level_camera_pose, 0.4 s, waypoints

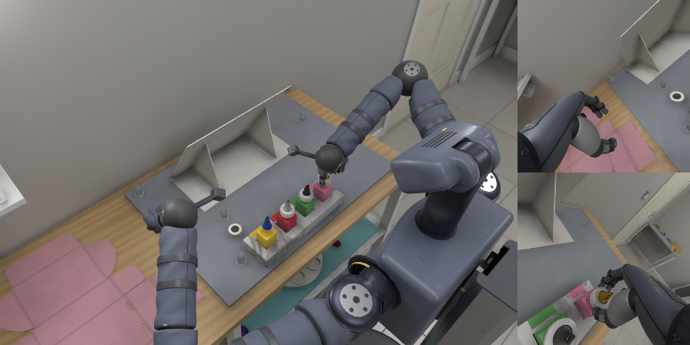R 208 992 883, 0 100 1, 35 -1 94, 34, tips 16 22 124, 24 71 125, 6 71 125, -10 43 56, -22 42 51. L -201 871 597, 0 100 1, 59 1 -80, 48, tips 15 -15 125, 24 -78 126, 6 -78 125, -10 -41 66, -21 -39 59. Base. Camera 1985, 0 74 67, 100 -1 0
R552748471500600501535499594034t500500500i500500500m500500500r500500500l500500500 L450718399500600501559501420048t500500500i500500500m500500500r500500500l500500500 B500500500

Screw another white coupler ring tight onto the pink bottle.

R552749471500600500496500600046t500493500i500507500m500506500r500500501l500500501 L450718399500600501559501420047m500499500
